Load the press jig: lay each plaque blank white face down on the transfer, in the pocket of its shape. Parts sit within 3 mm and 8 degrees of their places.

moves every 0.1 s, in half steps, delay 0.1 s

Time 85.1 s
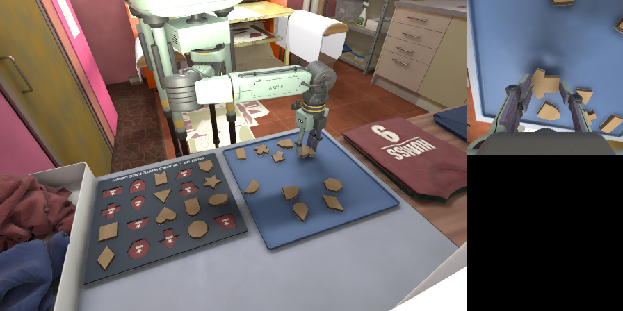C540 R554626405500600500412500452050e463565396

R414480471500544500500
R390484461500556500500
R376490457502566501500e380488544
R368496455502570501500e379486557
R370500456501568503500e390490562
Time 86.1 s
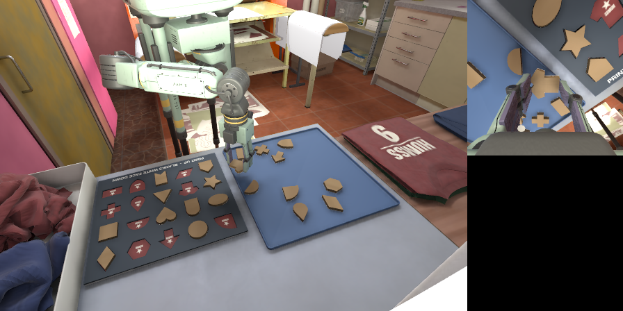C540 R491622383501600500421501561050e408561427

R375508455501566503500e454500561
R386512461499560502500e463502553
R405518468499550502500e473504540
R436522478500532500500e485506521
R471522487500516500500
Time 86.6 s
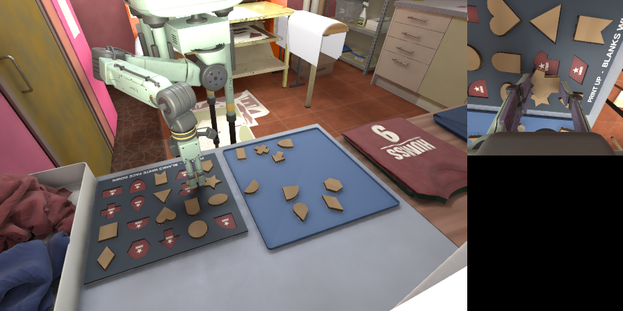C540 R461625373500600500465500594050e399562440

R491514495
R498506499
hold
hold
R502506501
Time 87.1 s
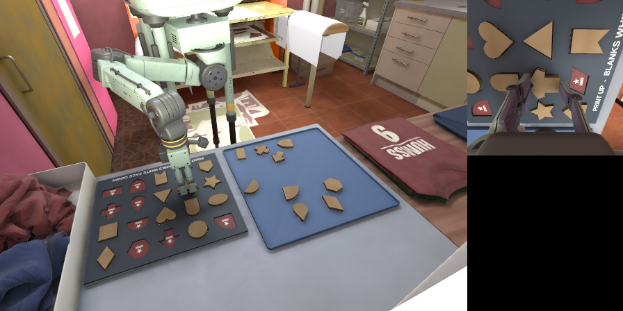C540 R458628372500600500469500595050e398563440

R503512499
R503514499
R502512501
R500508500
R500504500
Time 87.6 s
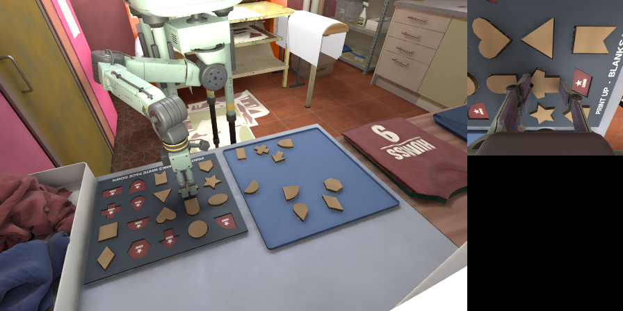C540 R459631372500600500469500595050e398564439

hold
hold
R500502500500500500510
R500502500500500500505
R500500500
hold
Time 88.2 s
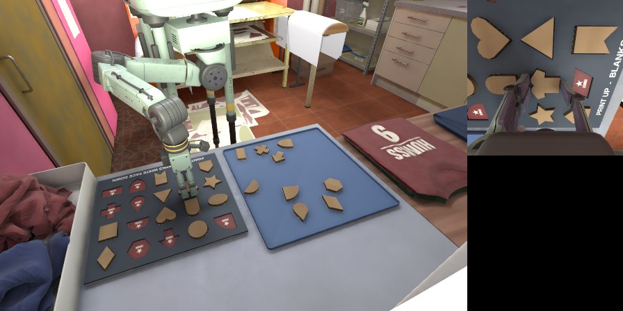C540 R459631372500600500469500595055e398564439

R500492500
R500482500
R504474500500498500480
R512472500500496500500
R532476498500488500500
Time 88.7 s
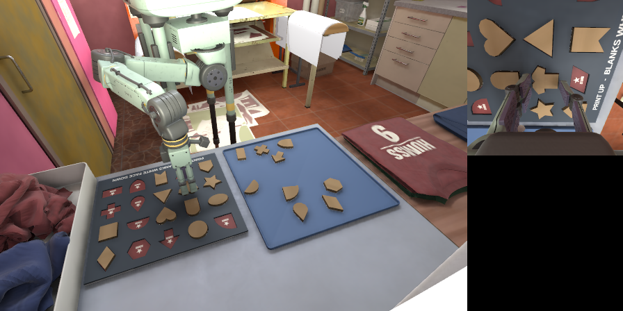C540 R460626372500600500467500594045e399562439

R561478495500476500500e529486464
R589484496500464500500e542488446
R611488495500456500500e554496430
R617496496500454500500e562502425
R620502496500454500500e569506425
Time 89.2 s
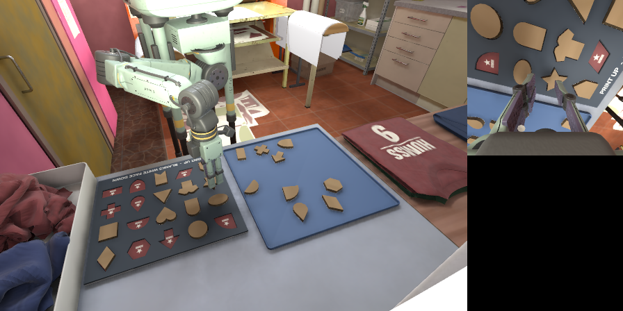C540 R485622371500600500437500578035e411561424

R611508495500456500500e569510432
R599514495498460499500e565510443
R574520498498470499500
R542520500499484497500
R517516499501494498500
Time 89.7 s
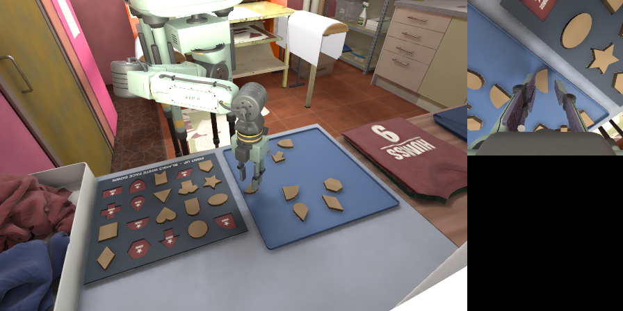C540 R508626370500600500416500554035e427564410

R504508498500498500500
hold
hold
R499500502
R499508502
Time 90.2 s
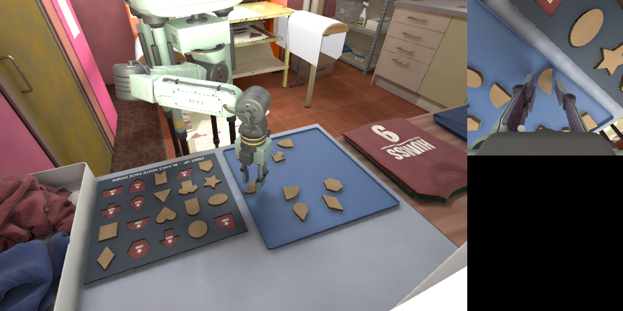C540 R508627370500600500416500554035e427564409

R500520500
R500524500
R502518501
R500510500500500500486
R500504500
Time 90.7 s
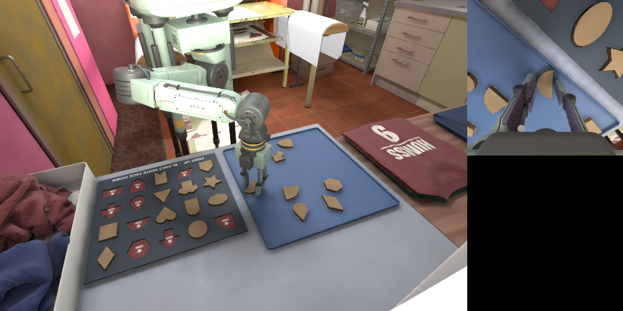C540 R508631370500600500416500554034e427567408

hold
hold
hold
R500500500500500500493
R500492500500500500504
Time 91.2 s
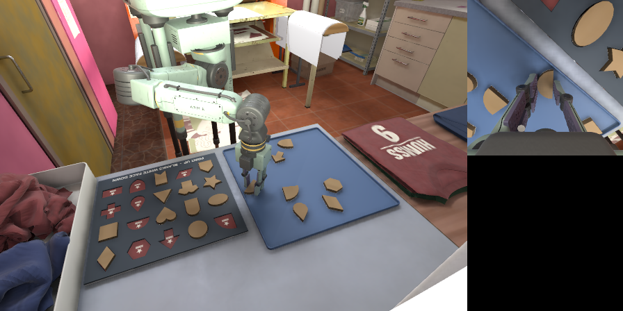C540 R508632370500600500416500554028e427567408

R500476500
R496468500
R489470495500504500500
R466474486500510500500e480486518
R433478476500516500500e462486531
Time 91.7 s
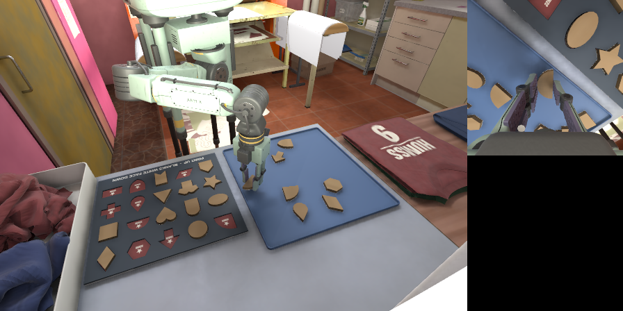C540 R505625369500600500418500557028e425564411

R406484466500522500500e449492542
R387490459500528500500e444500546
R379494457500530500500e450502544
R375498455500532500500e456504541
R375500455499532502500e465504535
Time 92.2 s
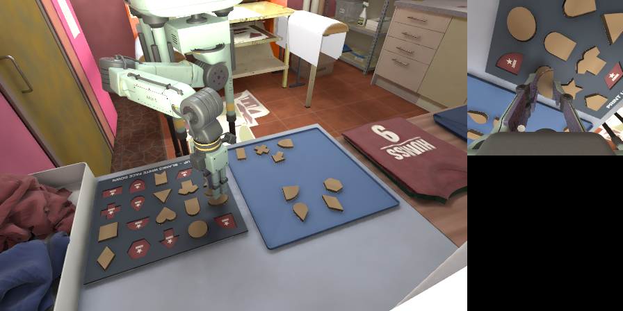C540 R474622358501600500435500576028e411564423

R377500456499530502500e471506529
R374502454499530502500e476508525
R375506455500530500500e482510517
R382510459499530502500e487512511
R398516464499526502500e491512506
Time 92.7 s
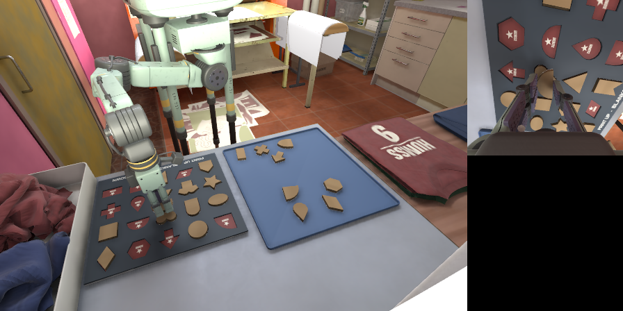C540 R440623346501600500460500592028e405566429

R426520471499518502500
R458522484499510502500
R484518492499504502500
R495510497
hold
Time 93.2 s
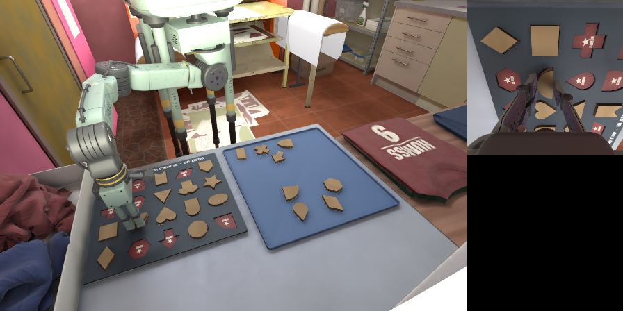C540 R429627341500600500469500595028e404569428

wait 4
R502500501
hold
hold
hold
R501506498
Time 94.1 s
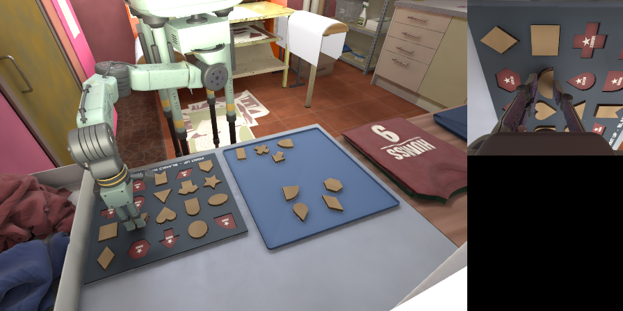C540 R429627341500600500469500595028e404569429

R501512498500502500500
R500516500
R500514500
R500508500
hold
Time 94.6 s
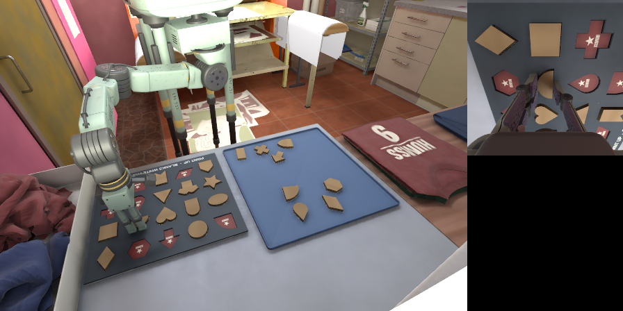C540 R429630341500600500469500595028e404571428

hold
R500500500500500500510
R500500500500500500506
hold
hold
R500494500
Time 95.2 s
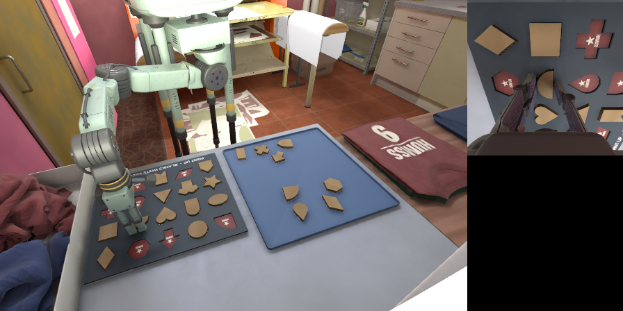C540 R429631341500600500470500595034e404571428

R500482500
R504474500500498500512
R513472501
R536474503500494500500e511480493
R566478503500488500500e518480485
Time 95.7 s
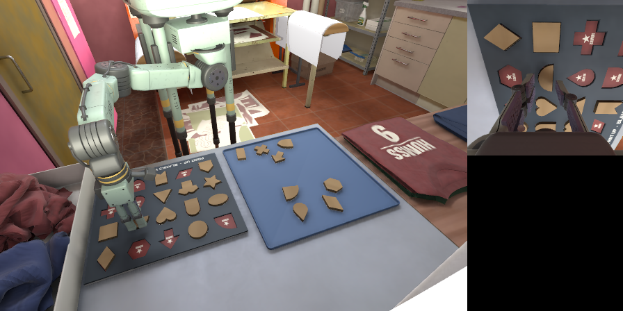C540 R433624342500600500467500594045e405568428

R596484504500482500500e524486475
R615490507500478500500e531488468
R622494507500478500500
R629498508500476500500
R627500507500476500500e551496454
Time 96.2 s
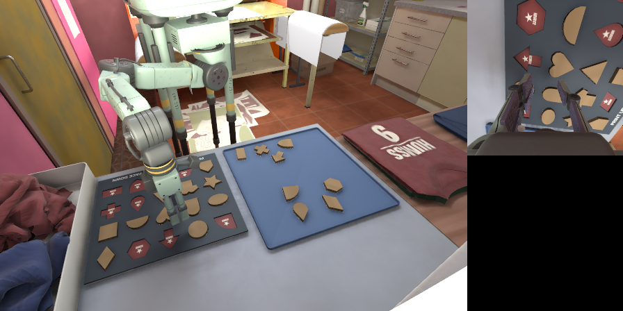C540 R464622343500600500449500586046e414565419

R630500506501476498500e560494452
R627500507501478498500e560500455
R626500509500478500500e565504455
R626500509500476500500e575502454
R624500508501476498500e580502457
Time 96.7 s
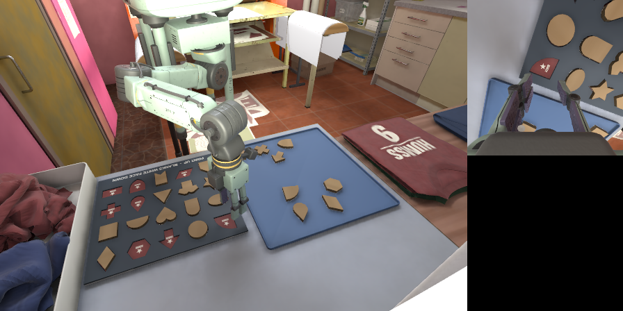C540 R500622345499600500431499572046e433565406

R627502507499476497500e582506461
R629504508498476499500e590506463
R620508507498478499500e591506469
R603514504498482499500
R580518504498486499500
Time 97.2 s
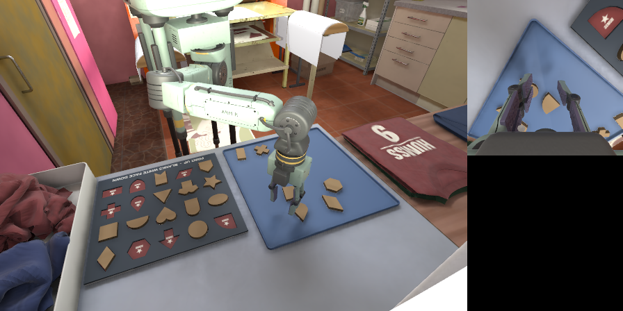C540 R533624347500600500417500556046e457567396

R545522504500492500500
R518518501
R504508498
hold
R500500500
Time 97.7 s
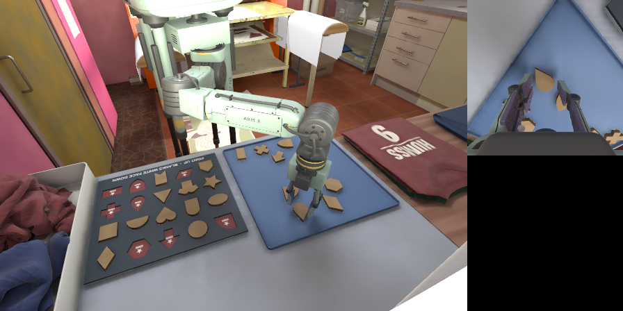C540 R539627348500600500415500553046e462569395

hold
R499506502
R499518502
R500524500
R500520500
R500510500500498500486
